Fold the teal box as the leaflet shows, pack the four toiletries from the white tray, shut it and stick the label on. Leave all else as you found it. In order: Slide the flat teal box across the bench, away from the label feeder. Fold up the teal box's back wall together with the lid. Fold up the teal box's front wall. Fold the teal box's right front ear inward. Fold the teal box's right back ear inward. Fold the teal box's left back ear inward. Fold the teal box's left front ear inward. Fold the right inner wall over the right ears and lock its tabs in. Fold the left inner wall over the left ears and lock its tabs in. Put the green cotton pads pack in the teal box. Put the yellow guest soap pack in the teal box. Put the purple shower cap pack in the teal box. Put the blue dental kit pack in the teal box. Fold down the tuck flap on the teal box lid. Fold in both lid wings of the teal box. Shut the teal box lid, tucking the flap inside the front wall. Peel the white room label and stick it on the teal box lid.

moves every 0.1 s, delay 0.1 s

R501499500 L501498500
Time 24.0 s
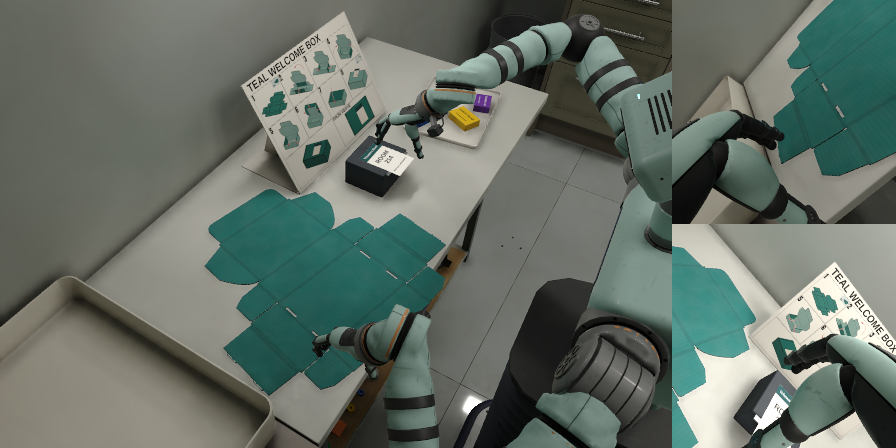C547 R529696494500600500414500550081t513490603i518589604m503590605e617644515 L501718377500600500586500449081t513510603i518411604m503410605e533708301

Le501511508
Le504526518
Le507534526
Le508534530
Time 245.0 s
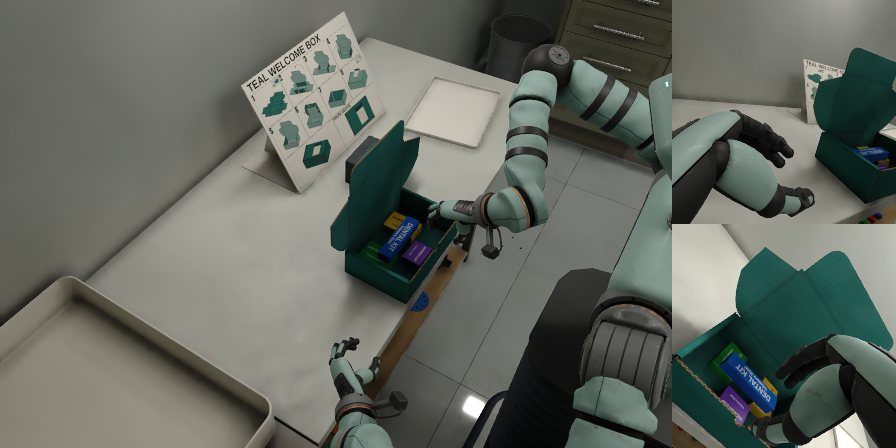C547 R549708444491597520420481557042t513512605i518567606m503567605e595644487 L509721385546546575578518441034t513484605i517437606m503438605e565714295

R489463536499495516500 L513500551501498501500
R489462537499494517500 L513501551
R488463536499494517500 L512501550
R486463535499495516500 L512501549500498500500
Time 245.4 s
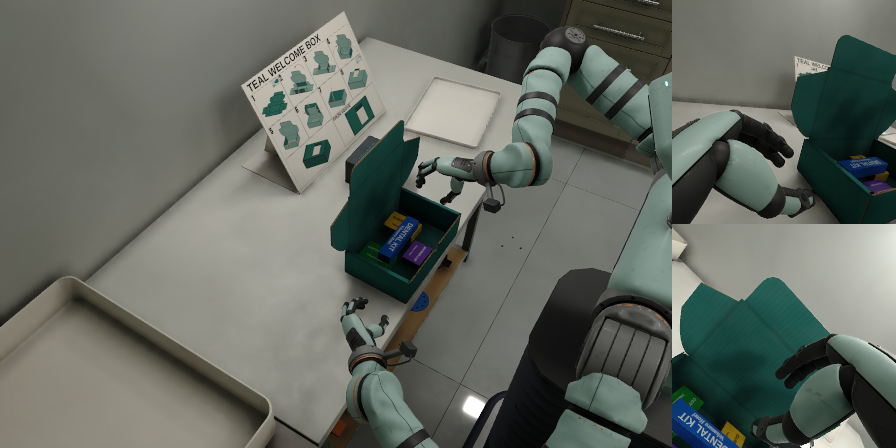C547 R542692459467593516422463551042t513512605i518567606m503567605e606645504 L514722408545546577579520442035t513484605i517437605m503437605e557716301

R484465534499496516500 L512501549e477507528
R481469534499496515500 L512501549501498501500e482516536
R475477531499496512500 L512502548e488522540
R471485527499497509500 L511505544500498501500
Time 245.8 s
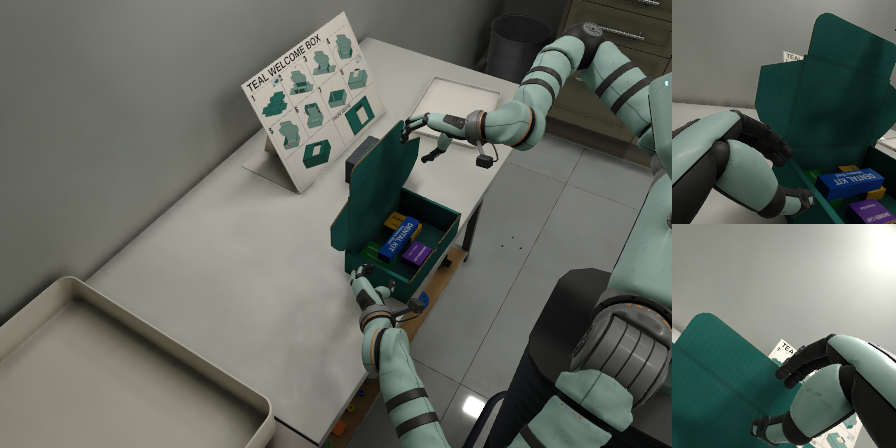C547 R533678474447584512429448547043t513512605i518567606m503567605e619649515 L518723429543546578580520444035t513484605i517437605m503437605e548719314

R473496521499498506500 L508510528
R479505515500499504500 L506514512
R489505507500499503500 L504514503
R498501501 L502510500
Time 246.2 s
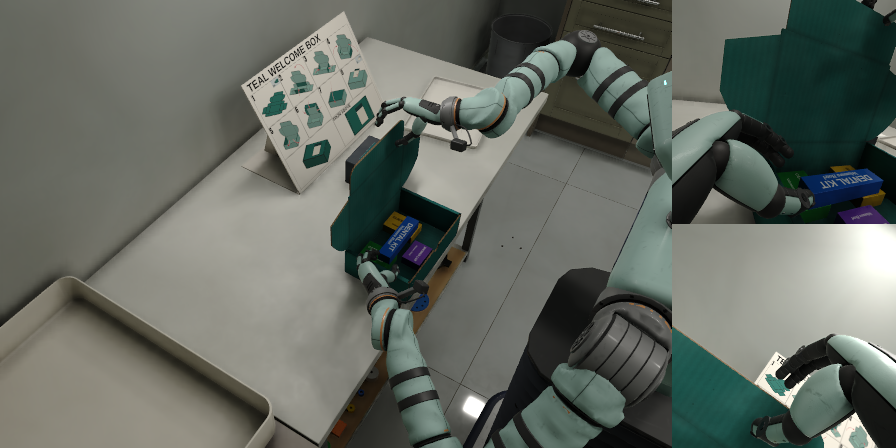C547 R522677482440580510432443546043t513512605i518567606m503567605e620654518 L521729440541546579581521445035t513484605i517437605m503437605e548728325

hold
L501503500t497501500
Lt496502499
Lt495503499
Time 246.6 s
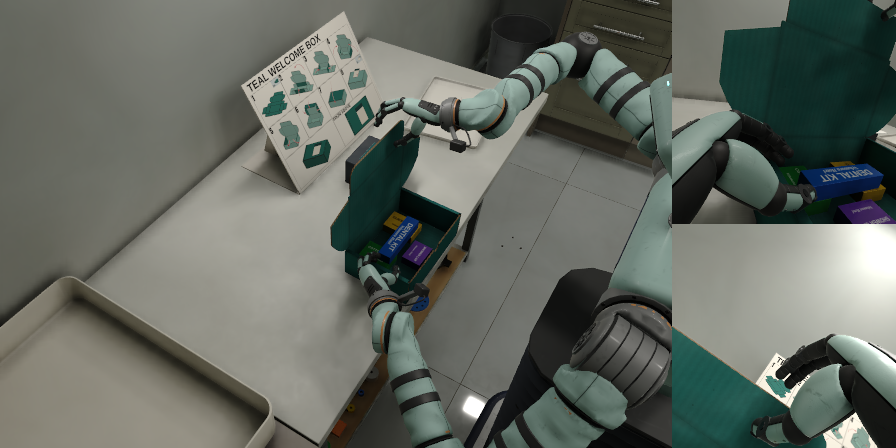C547 R522677482439579509432442546043t513512605i518567606m503567605e620656518 L521730440541546579581521445033t516482605i517437605m504436606e548728325

Lt494504499
Lt493504500m499501499
R500498499 Lt492504500
Lt492505500
R500499499 Lt491505500m499501500
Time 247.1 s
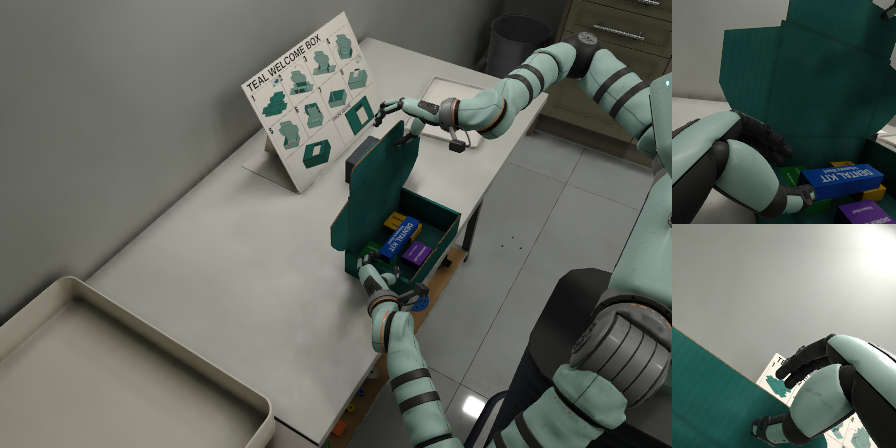C547 R522677482439579509432443546043t513512605i518567606m503567605e620656518 L521730440541546579581521445033t516483604i517437605m504436605e548728325

hold
Lt490505500
Lm499501500
R501500499t500507500i500495500m500495500 Lt489505500
R501502499 Lt489506500
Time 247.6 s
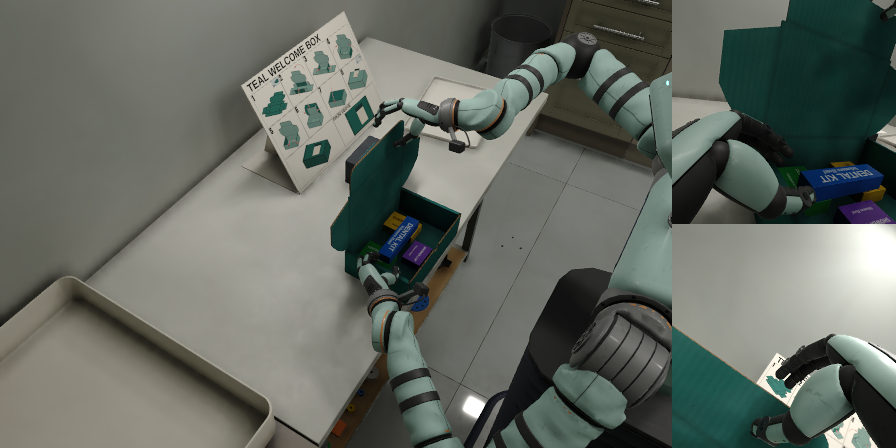C547 R522678482439579509432443546043t513512605i518567606m503567605e620656518 L521730440541546579581520445034t515483604i517437605m504437605e548728326

R500505499i500494500m500495500 Lt488506500
R500506499t500505500i500494500m500495500
R500504499t500505500i500494500m500494500
Rt500505500i500494500m500494500 Lt488505499
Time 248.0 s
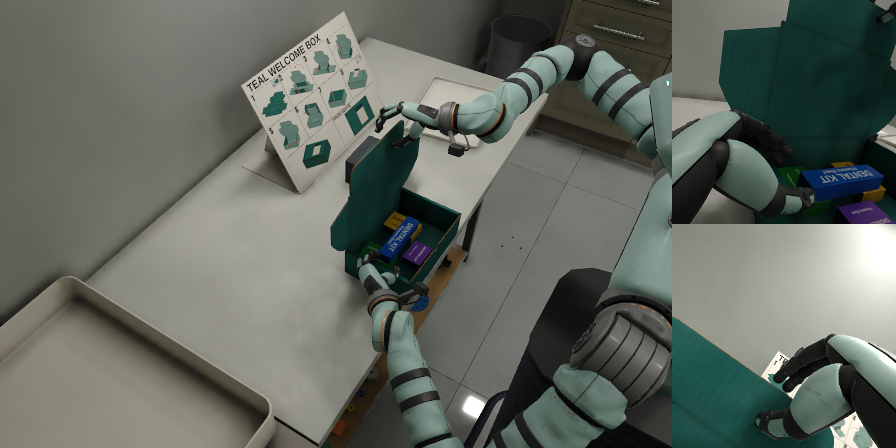C547 R522680482439579509432443546029t513519605i518560606m504561605e620657518 L521730440541546579581520445035t514484605i517437605m503437605e548728326

Rt500505500i500494500m500494500 Lm499501501
Rt500505500i500494500m500494500 Lt488505499
Rt500505500i500494500m500494500
Rt500505500i500493500m500494500 Lt487505499m500501500
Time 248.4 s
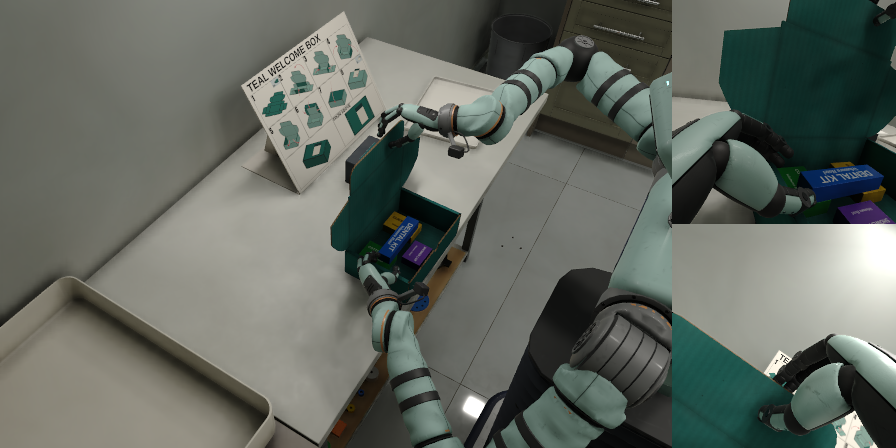C547 R522680482439579509432443546016t513524605i518553606m504553606e619658518 L521730440541546579581520445035t514484605i517437605m503437606e548728326

Rt500506500i500493500m500494500
Rt500506500i500493500m500494500 Lt487505498
Rt500503499i500497499m500494499 Lm500500499
Rt500507497i500493497m500498498
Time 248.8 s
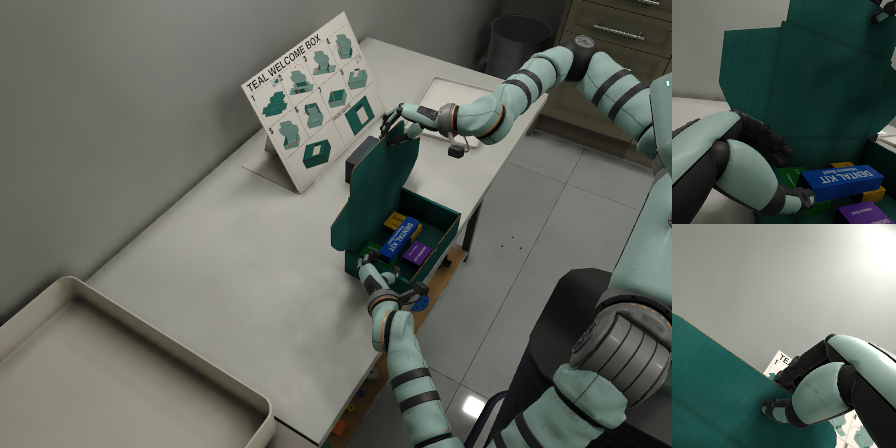C547 R522680482439579509432443546005t513529605i518547607m504546606e619657518 L521730440541546579581520445035t514485605i517437605m503437606e548728326

Rt501517493i499487494m500497497
Rt503526488i498483492m500495496
Rt503527488i498483492m500494497 Lt486506498
Rt503525488
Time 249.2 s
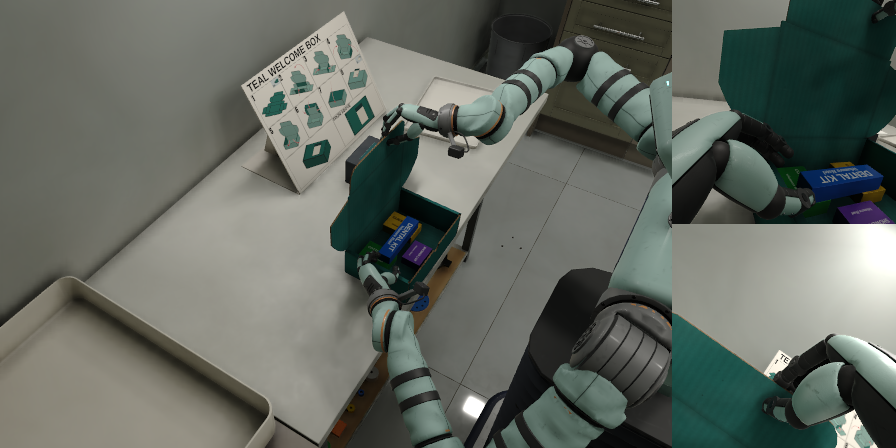C547 R522681482439579509432443546000t513531604i519544605m503543604e619658518 L521730440541546579581520445035t514484604i517437605m503437605e548728326

R501498500501500500500m501494497
R504499498502501502500t502524488
R510502494505501506500
R515504490507500510500 Lm501500500
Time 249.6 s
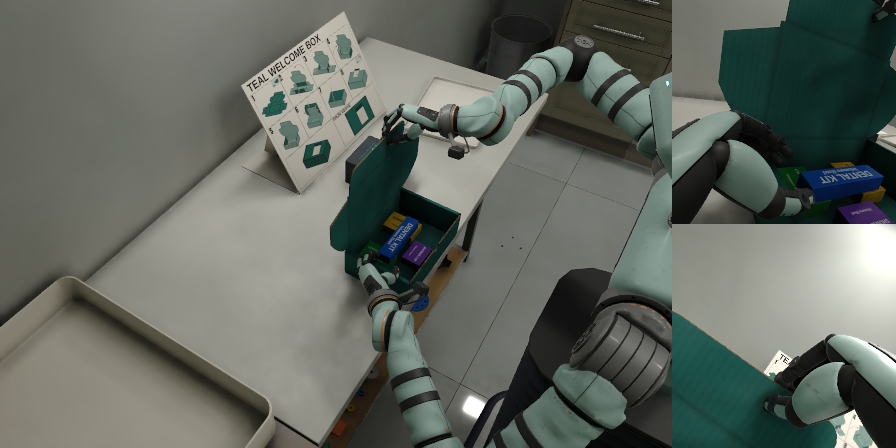C547 R522681481439579510433442546000t513533604i518544605m503543604e619658518 L521730440541546579581520445035t513484604i517437605m503437605e548728326

R516506489507500511500
R513508491508500511500e500517503 Lt485506499
R509510494509500512500e499518502
R506512496509500513500e498522500 Lm499500500
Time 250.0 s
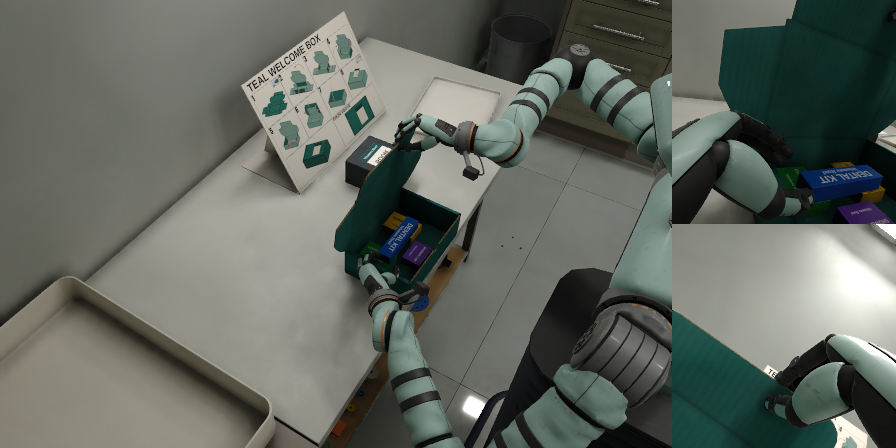C547 R528682477427566518443427539000t514534603i518545605m504544604e620664519 L521730440541546579581520445034t513484604i517437605m504437605e548728326

R504515498509500513500t502521490i498481491e498524499
R503519498509500513500t502522489e497526498 Lt486507498
R502523499510500513500e496527497
R501524499509500512500e496526496 Lt486508498
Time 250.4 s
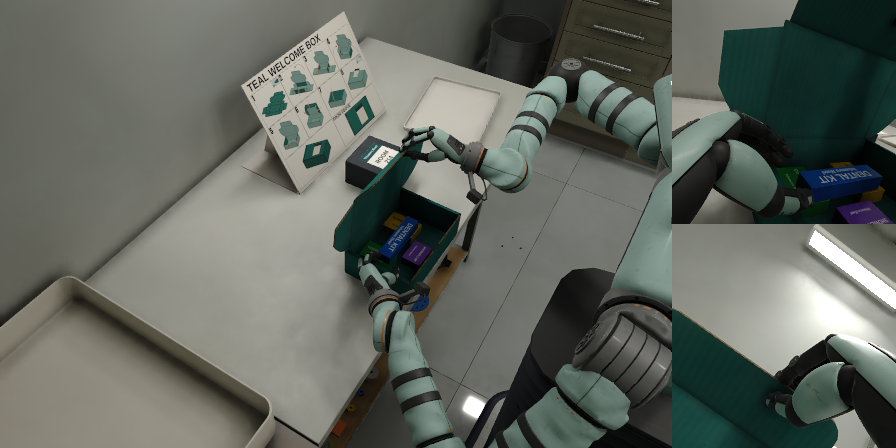C547 R531685476415547526460412528000t514535603i519545606m504545605e619673519 L521730440541546579581520445034t512483605i517437605m503437605e548728326

R500524500508500511500e497524496
R499523501507500510500e497522495
R498522501507500509500i497484492e497520494
R497522502506500508500e497518494
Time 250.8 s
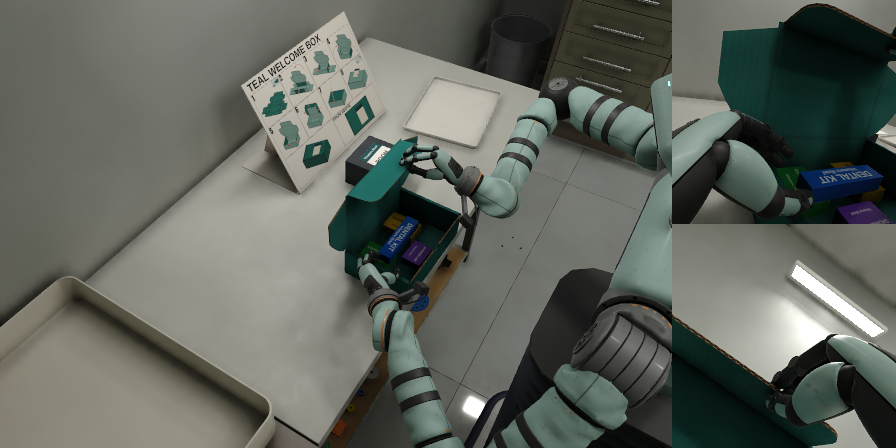C547 R531693475409527531477404516000t513534604i519543605m504545604e617683517 L521730440541546579581520445035t512484605i517437605m503437605e548728326

R496522503505500507500t503524488e496517493
R496519503503500504500i497486493
hold
R498508501500499498500i497483492
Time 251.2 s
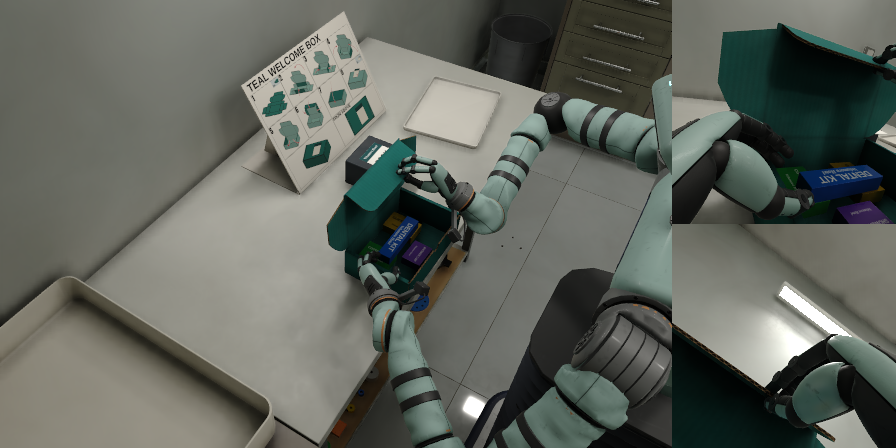C547 R530699476406512533490401508000t513533604i519544605m504549605e616689514 L521730440541546579581520445035t512484604i517437605m503437605e548728326

Lt487508498
R499507501
hold
hold
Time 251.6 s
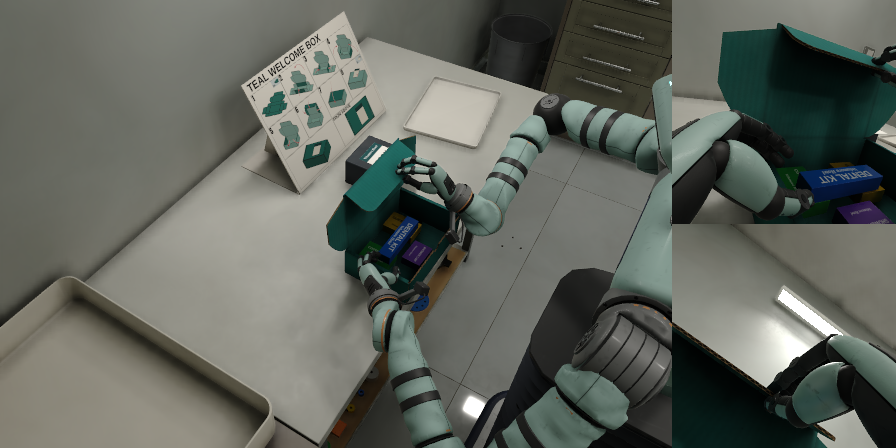C547 R530700476406510533492401506001t512533604i517545606m504549605e616690514 L521730440541546579581520445034t513484604i517437605m503437605e548728326

R500509501497500495500t502512495i500490496m500494498
R501512501496500494500t501500500i501500500m500499500
R502513502t500499500i500501500m501500500
R503511502497499495500t500499499i499500499m500499499
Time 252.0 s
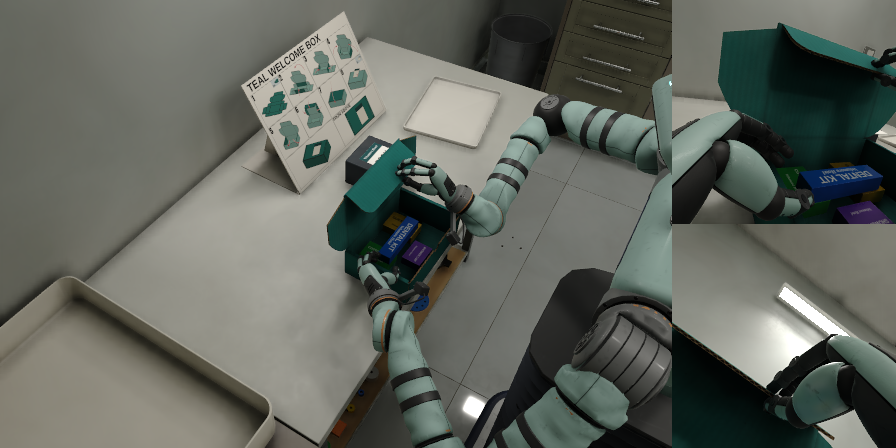C547 R530702476406513533489401508006t512532604i518547606m503553606e616691514 L521730440541546579581520446035t513484604i517437605m503437605e548728326

R503509502497500495500t500500499i499499499m500498498
R502509502497500495500t500499499i499500499m499497498
R500508502497500496500t500492500i499509499m499503498
R497507503497500496500t500488501i499515499m499508499
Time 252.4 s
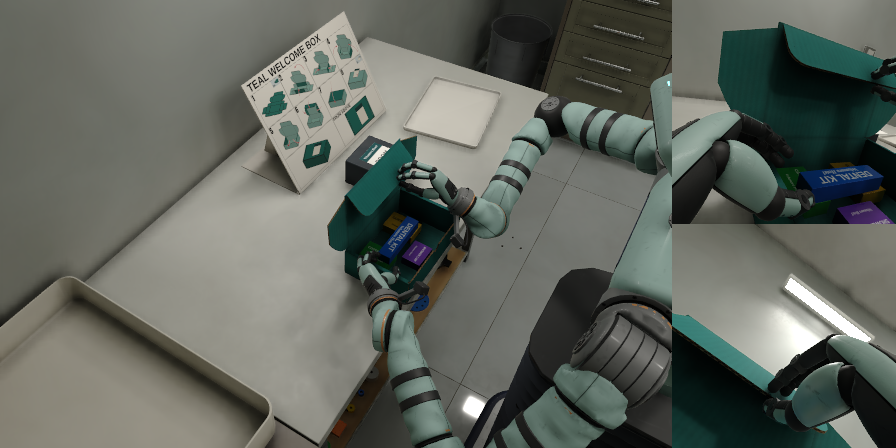C547 R531705477407519532484402511010t512530604i518549606m504557606e618692515 L521730440541546579581520445035t513485604i517437605m503437605e548728326

R496507503498500496500i500511499m500508498
R496506503498500497500i501505500m500505499
Rt500497500m500501499
hold
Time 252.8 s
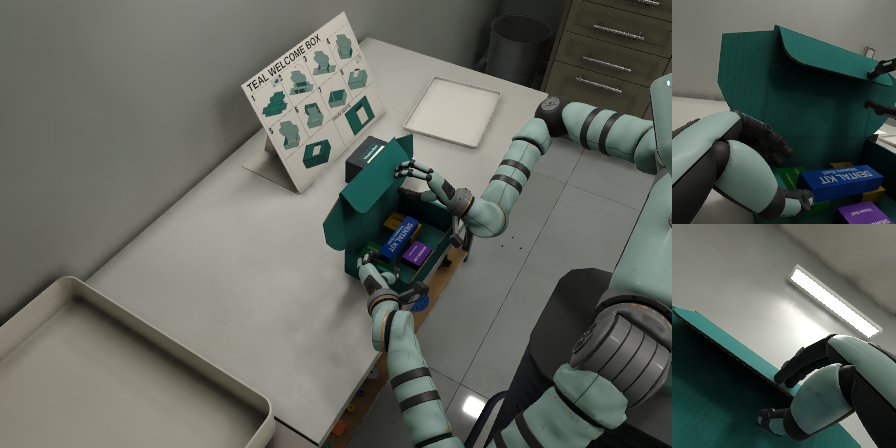C547 R530708478408524531480403514033t512519604i517562605m504568605e618692515 L521730440541546579581520445035t513485604i517437605m503437605e548728326

Rm499497500
R499501500500500499500i500498500m499495500
hold
Ri500498500m500494500 Lt486507499
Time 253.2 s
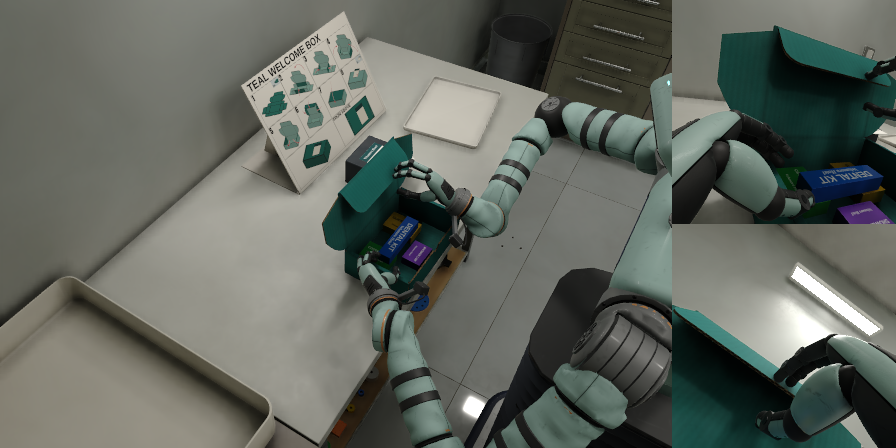C547 R530709478408524531479403514035t512518604i518562605m503569605e618692515 L521730440541546579581520445035t513485604i517437605m503437605e548728326

R500500500m500493499
Rm500493499
Rm500493499
R500499499i500501500m500493499
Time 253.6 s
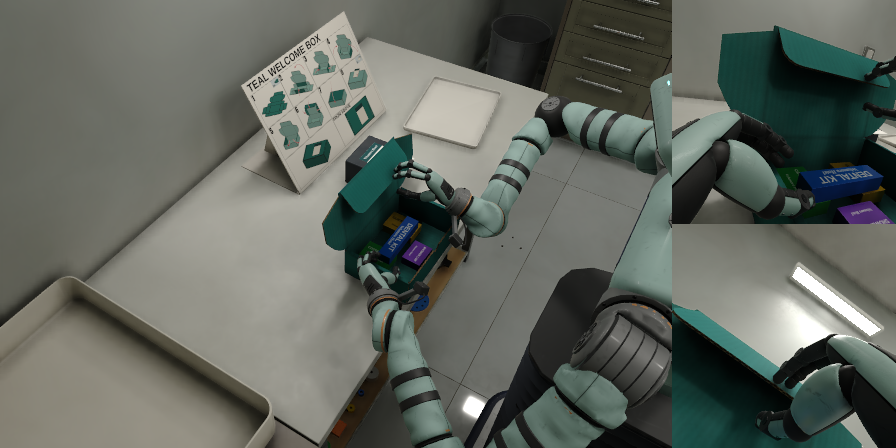C547 R530709478408524531479403514033t512518604i518560605m503567605e618692515 L521730440541546579581520445035t513485605i517437605m503437605e548728326

R503494497m500493499e499495501
R507488495e500492503
R508484494499500499500m500495500 Lt486506498
R507483495
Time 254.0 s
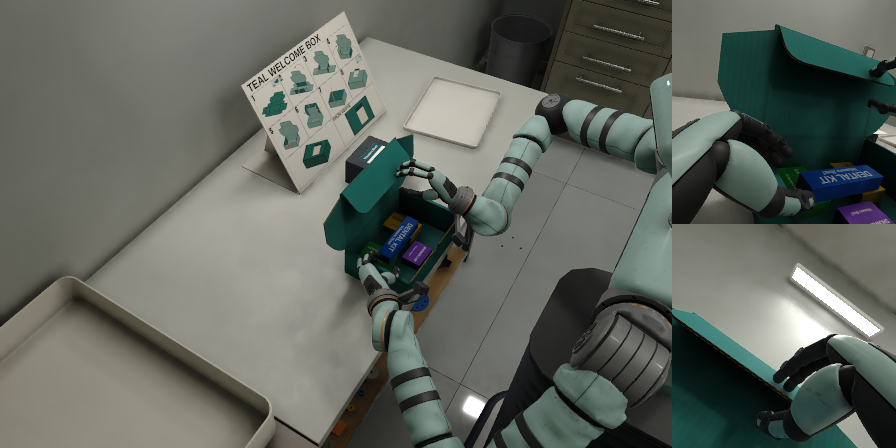C547 R531706477408525531479403514031t512518604i518561606m503562605e618690515 L521730440541546579581520445036t513485605i517437605m503437605e548728326

R505482496498500497500m500498500
R502481497497500495500 Lt487506498
R500480499496500494500m500501500e501483504
R499479501495500493500m501502500e501481504
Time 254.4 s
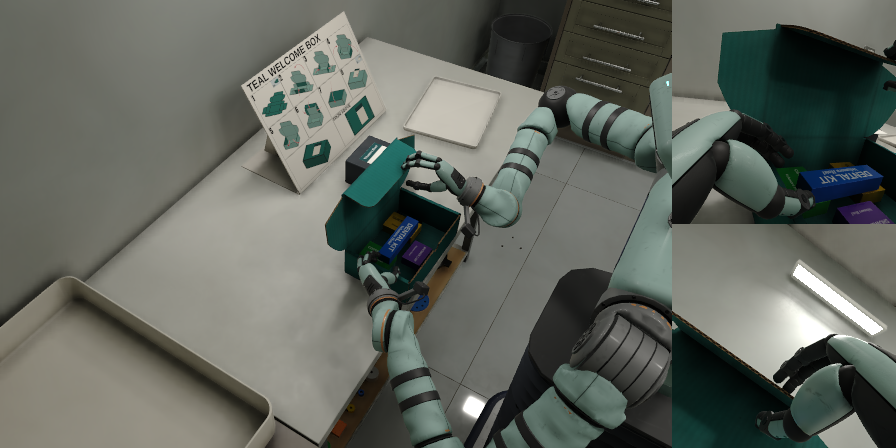C547 R534699475409530530474405517030t512518604i518561606m503560605e619686517 L521730440541546579581520445035t513485605i517437605m503437605e548728326

R498479502494500491500m501503500e502480504
R497481502494500491500m500502500e502481503
R498488501496500494500m500500501e500488500 Lt488506498
R499495500e500495500
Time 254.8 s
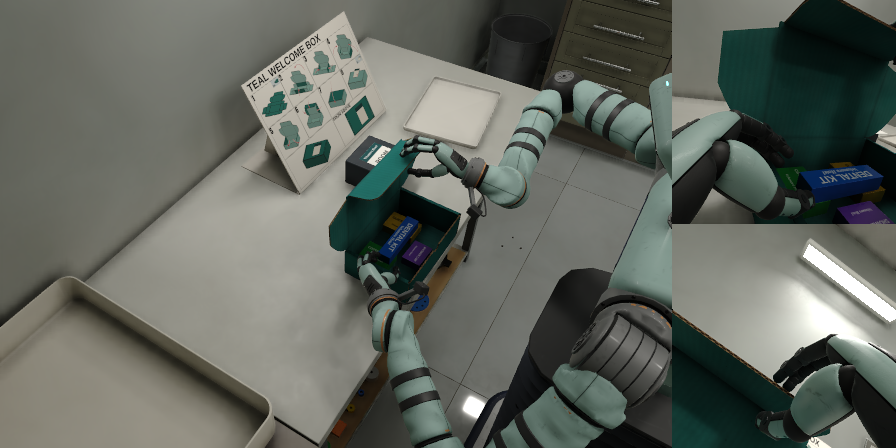C547 R533692476413542527464410524031t512518604i518561606m504562605e620678519 L521730440541546579581520445035t513485605i517437605m503437605e548728326

Rm500499500e499500499
hold
hold
hold
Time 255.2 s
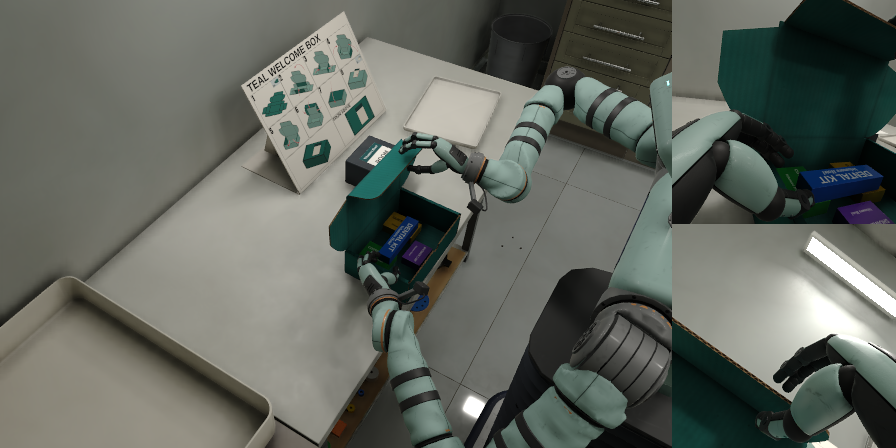C547 R532690476415546526461412526031t512518604i518561606m504561605e620677519 L521730440541546579581520445035t513485604i517437605m503437605e548728326

R500500499
hold
hold
Lt488506499
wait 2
R514496496t500495500i500505500m500505500 L500493499t488510499i500497500m500497500
R528494494499501500500e511503506 L499482498t488511499
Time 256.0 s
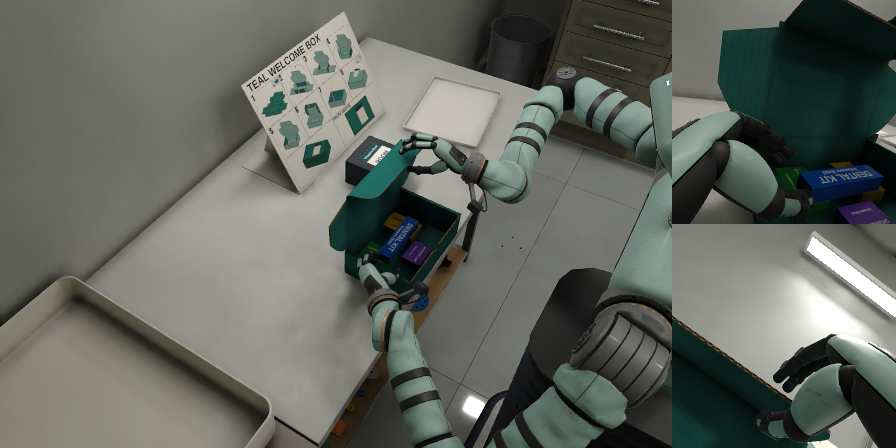C547 R532690476415546526461412526031t512518604i518561606m504561605e620677519 L521730440541546579581520445035t513485604i517437605m503437605e548728326

R532495497497501497500 L493475493499499500500t493508499m500497500
R531498501494500494500 L484472487497498498500t505499501
R526502506491500491500 L475472481495497497500t510495501
R521505511489500489500 L469474478494495496500t509494501
